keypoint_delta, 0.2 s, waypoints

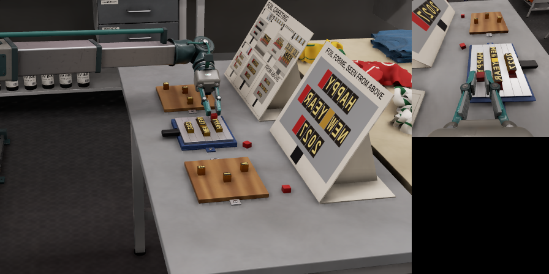R 33 756 1840, 17 50 -85, -98 0 -20, 17. Base. Camera 808, 1 42 91, 100 -2 0

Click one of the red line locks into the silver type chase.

R500505498491501498510501502 B500500500
